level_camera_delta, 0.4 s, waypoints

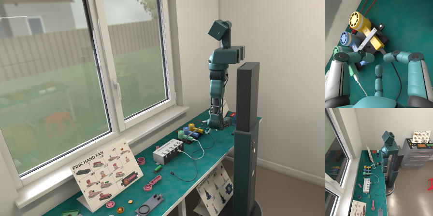R 282 966 1826, -50 73 46, 67 67 -32, 25, tips 0 -20 137, 18 10 136, -18 10 136. Base. Camera 1803, -4 37 93, 100 10 0

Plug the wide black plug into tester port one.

R415475438490451478499t500500500i500500500m500500500 B500500500
